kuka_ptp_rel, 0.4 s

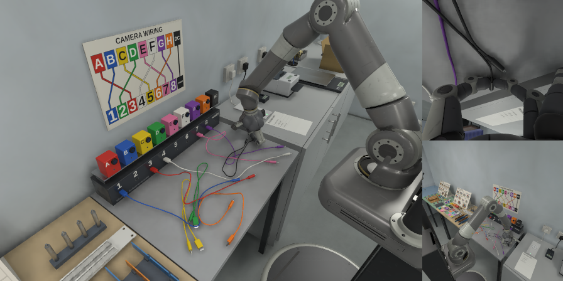R joints 4 39 6 110 -43 45 34, 564 -61 856, -3 -26 -97, 95 -31 5, 4, tips 0 -17 158, 30 125 157, 0 11 160, -30 125 157. Torso joints 773. Base. Camera 1 725 1558, 59 -54 -60, -67 -75 1

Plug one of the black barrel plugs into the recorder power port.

PTP_REL {A1 0.23, A2 -1.11, A3 0.26, A4 0.16, A5 0.27, A6 1.00, A7 -0.97}
GRIP(0.0)
SET_thumb({thumb_x 0.0, thumb_y 2.5, thumb_z -0.6})
SET_index({index_x 0.0, index_y -9.6, index_z 7.4})
SET_middle({middle_x 0.0, middle_y -1.8, middle_z -0.3})
SET_ring({ring_x 0.0, ring_y -8.8, ring_z 6.9})
